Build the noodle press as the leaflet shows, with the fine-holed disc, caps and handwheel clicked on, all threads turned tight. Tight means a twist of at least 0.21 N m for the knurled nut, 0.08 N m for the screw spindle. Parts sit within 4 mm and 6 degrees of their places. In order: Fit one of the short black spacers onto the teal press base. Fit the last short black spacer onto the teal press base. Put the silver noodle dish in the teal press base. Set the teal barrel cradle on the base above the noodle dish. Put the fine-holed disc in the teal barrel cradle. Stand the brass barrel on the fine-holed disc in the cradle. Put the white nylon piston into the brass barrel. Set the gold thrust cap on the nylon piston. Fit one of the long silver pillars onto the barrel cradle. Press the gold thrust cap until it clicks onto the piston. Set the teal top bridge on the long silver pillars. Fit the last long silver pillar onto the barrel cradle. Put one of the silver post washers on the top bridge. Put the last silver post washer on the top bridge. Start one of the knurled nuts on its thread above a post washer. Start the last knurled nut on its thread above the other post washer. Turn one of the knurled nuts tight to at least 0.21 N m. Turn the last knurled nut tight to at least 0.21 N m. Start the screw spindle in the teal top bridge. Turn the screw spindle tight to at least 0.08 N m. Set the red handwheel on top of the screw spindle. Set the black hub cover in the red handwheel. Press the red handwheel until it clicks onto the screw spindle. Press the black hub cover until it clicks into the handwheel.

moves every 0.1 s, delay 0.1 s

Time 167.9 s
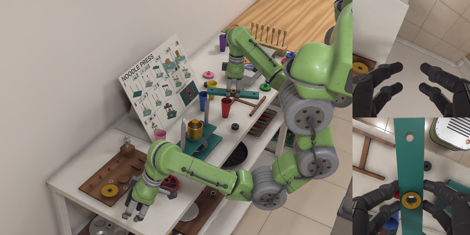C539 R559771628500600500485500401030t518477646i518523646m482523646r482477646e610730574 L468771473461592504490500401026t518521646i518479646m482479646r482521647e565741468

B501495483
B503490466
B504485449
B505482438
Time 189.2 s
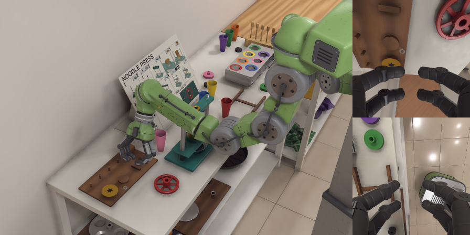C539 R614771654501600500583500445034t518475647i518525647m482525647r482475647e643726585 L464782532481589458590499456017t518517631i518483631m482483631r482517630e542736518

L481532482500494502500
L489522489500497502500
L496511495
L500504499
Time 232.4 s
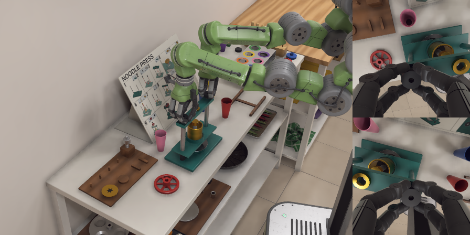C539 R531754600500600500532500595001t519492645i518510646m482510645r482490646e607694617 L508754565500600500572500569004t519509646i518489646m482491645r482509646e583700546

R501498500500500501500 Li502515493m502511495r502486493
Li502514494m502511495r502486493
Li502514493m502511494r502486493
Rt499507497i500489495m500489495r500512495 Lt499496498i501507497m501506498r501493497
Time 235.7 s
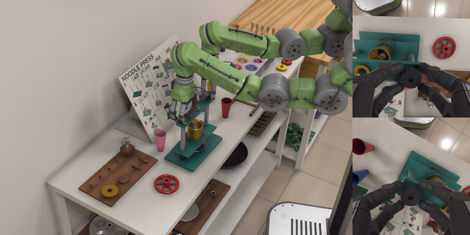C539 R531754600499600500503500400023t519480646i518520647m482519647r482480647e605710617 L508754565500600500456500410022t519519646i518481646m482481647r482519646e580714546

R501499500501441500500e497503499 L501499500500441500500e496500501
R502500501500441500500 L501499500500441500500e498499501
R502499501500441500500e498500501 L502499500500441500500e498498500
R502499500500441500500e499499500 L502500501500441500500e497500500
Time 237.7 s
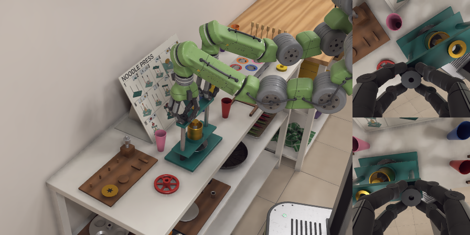C539 R531754600500600500563500578010t519488647i518513647m482513647r482486647e603715617 L508754565501600500592500540011t519513647i518486647m482487647r482513647e579716547

R501499500500524500500t500504498i500493497m500492497r500507497 L501499500500524501500t500495498i500505498m500506497r500494497
R501500500500545500500t500508496i500487494m500487494r500513494 L502499501500545500500t500490496i500510495m500511495r500488495
R502499500500556501500t500510496i500486494m500485493r500514494 L502499501500556500500t500490496i500510495r500487494
R502498500500558501500t500509496i500485494m500484493r500515494 L501499500500558500500t500492497i500512495m500511496r500488495
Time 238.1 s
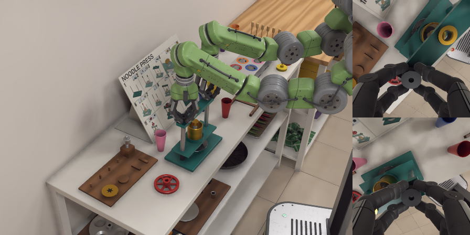C539 R531754600500600500589500545004t519490646i518510646m482511646r482490646e603713617 L508754565500600500600500499006t519510646i518488646m482490646r482510646e579715547

R501498500500559500500t499508496i500486494m500485493r500514494 L502498500500559500500t499492497i500513495m500512495r500487495
R501498500500559500500t499508496 L502498500500559500500t499491496i500514494m500513494r500486494
R501498500500559501500 L502498501500559500500i500515493r500487494
R501498500500558501500 L502498500500558500500
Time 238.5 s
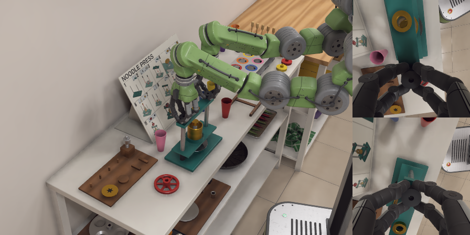C539 R531754600500600500593500462002t519491645i518510646m482510646r482490646e605709617 L508754565500600500565500424005t519509646i518489646m482491645r482509645e580712546

R501498500500559500500 L502498500500559500500
R501498500499559500500 L502498500500559500500
R501498500500559500500 L502498500500559500500
R501498500500558500500 L502498500500558500500
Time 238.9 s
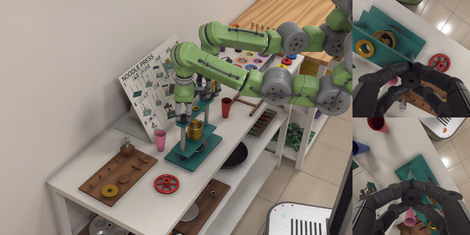C539 R531754600500600500533500406002t519491645i518509646m482510646r482490646e606704617 L508754565500600500486500401004t519509645i518489645m482491645r482509645e581708546

R501498500500559501500e498497500 L502498500500559500500
R501498500500559501500 L502498500500559500500
R501498500500559500500e497503500 L502498500500559500500e501486499
R501498500500559500500 L502498500500558501500
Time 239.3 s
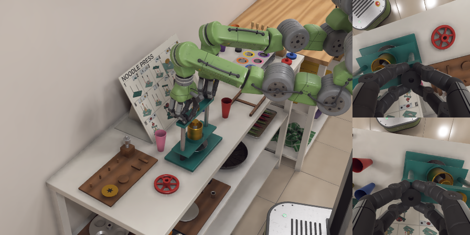C539 R531754600500600500451500413002t519491645i518509646m482510646r482490646e607701617 L508754565500600500416500445004t519509645i518489645m482491645r482509645e582704546

R501498500500559501500e498500500 L502498500500559501500e499494500
R502498500500559501500e499500501 L502498499500559500500e498499500
R502498500499559500500e497502501 L501498499500559500500
R501498500499559500500e497499500 L501498499500559500500e497499500
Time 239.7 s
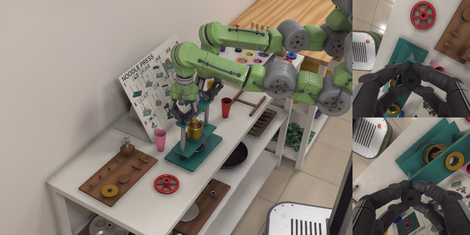C539 R531754600500600500402500479002t519491645i518509645m482510646r482490646e606701617 L508754565500600500404500526004t519509645i518489645m482491645r482509645e583701546

R502498500500558500500e497500500 L502498499500558500500
R502498500500559500500e498500500 L501498500500559501500e497502500
R501498500500559501500e499499500 L501498500500559501500e497503500
R502498500500559501500e499499500 L501498500500559501500
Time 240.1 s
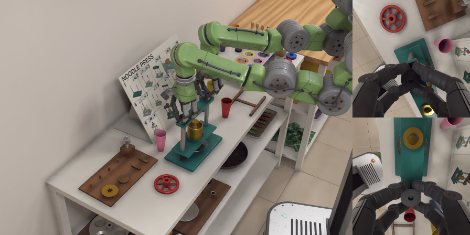C539 R531754600500600500419500559002t519491645i518509646m482510646r482490646e606702617 L508754565500600500456500590004t519509645i518489645m482491645r482509645e583700546

R501498500500559500500e498499500 L501498500500559500500e497499500
R501498500500559500500 L501498500500559500500
R501498500500559500500e498497500 L501498500500559500500e497501500
R501498500500555500500e498499500 L501498500500555500500
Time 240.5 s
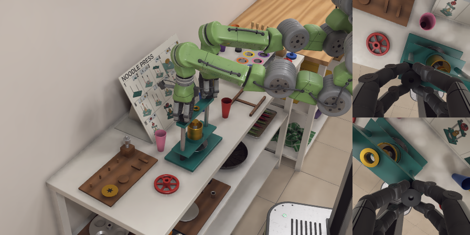C539 R531754600500600500491500600002t519491645i518509646m482510646r482490646e606701617 L508754565500600500538500593004t519509645i518489645m482491645r482509645e583700546

R501498500500536501500e498499500 L501498500500536500500i501514494m501512495r501487494e498499500
hold
hold
R501498500500500500500 Li501515493m501512495r501487494
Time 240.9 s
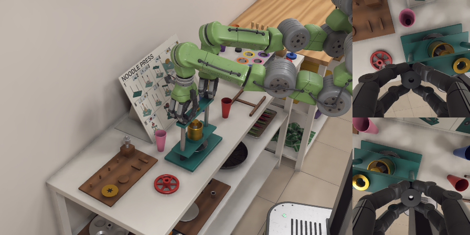C539 R531754600500600500533500594002t519491645i518509646m482510646r482490646e607700617 L508754565500600500572500569004t519509645i518489645m482491645r482509645e582700546

hold
Li501514494m501512495r501487494
Lt499494497i501511495m501509496r501490495
Rt499503498i500492496m500491496r500509496 Lt500498499i500504499m500503499r500497499
Rt499496500i500502499m500501499r500499499 Lt500501500i500499500m500499500r500501500
Rt499491502i500509501m500508501r500492501 Lt500501500i500499500r500501500
Rt500491502i500510501m500509501r500491501 Lt500501500i500498500m500498500r500501500
Rt500492501i500509501m500509501r500491501 Lt500502500i500498500m500497500r500502500
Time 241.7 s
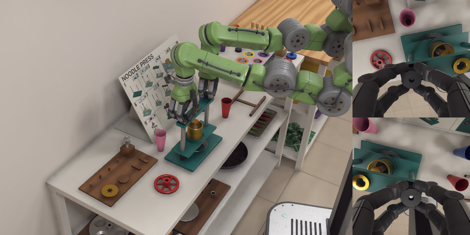C539 R531754600500600500533500594009t518487645i518512646m482513646r482488646e606700617 L508754565500600500572500569008t520511646i518488646m482490646r482511646e582700546

Rt500497500i500504500r500496500 Lt499506500i500494500m500493500r500506500
Ri500501500m500501500r500499500 Lt499507500i500493500m500491500r500508500
Rt500501500i500499500r500501500 Lt499506500i500493500r500508500
Lt499503501i500498501m500497501r500504501
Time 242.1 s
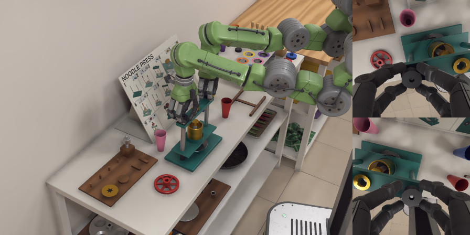C539 R531754600500600500533500594024t518480647i518520646m482521647r482480646e606700617 L508754565500600500572500569018t519517646i518483646m482484646r482516646e582700546

Rm500499500
R502500500500487500500 L502500500500488500500r500499500
R502500500500465500500 L502500500500465500500t500499500i500501500r500499500
R501499500500448500500 L502499500500448500500
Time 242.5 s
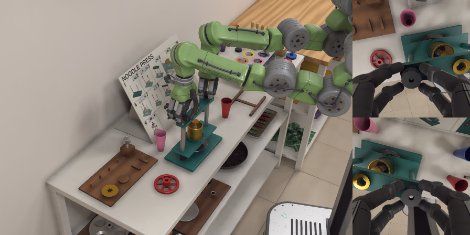C539 R531754600500600500527500596022t518481647i518519646m482520647r482481647e606700617 L508754565500600500568500573023t518520647i518480647m482481647r482520647e582700546

R501499501500442500500 L501499501500442500500
R501499501500441500500 L501499500500441500500
R502499500500441500500 L501499500500442500500
R501499500500441500500 L502499500500442500500
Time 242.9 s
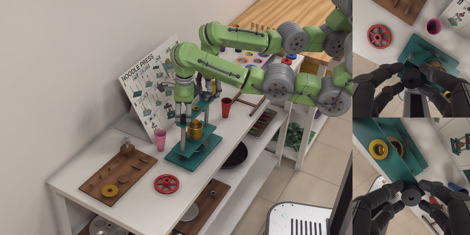C539 R531754600500600500450500587022t518481647i518519646m482519647r482481647e606704617 L508754565500600500496500600022t518519647i518481647m482481647r482519647e582705546

R502500500500441500500 L502499501500441500500
R501499501500442500500 L501499501500441500500
R501499501500442500500 L501499500499441500500
R501499501500441500500 L501499500499441500500
